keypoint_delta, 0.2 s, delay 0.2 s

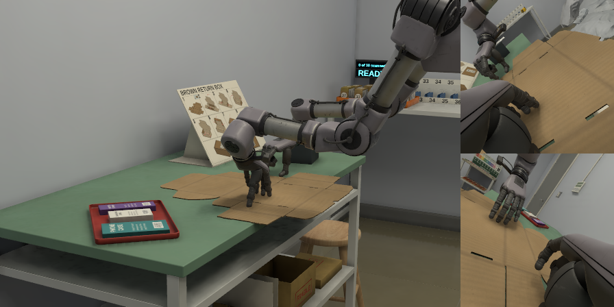R 142 511 2117, -25 93 -28, -73 -37 -58, 37, tips 15 10 115, 24 82 116, 5 43 74, -11 40 66, -27 38 60. L 81 514 1839, 1 100 4, -44 4 -90, 96, tips 15 13 123, 26 -105 124, 5 -107 125, -16 -107 122, -40 -102 103. Base. Camera 1379, 0 21 98, 100 0 0

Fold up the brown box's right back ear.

R501491496497499497504502502t501502499i500500500m500500500l500500500 L505518500501496490499504491t500499500i500500500m500501502r500500500l500500500 B500500500
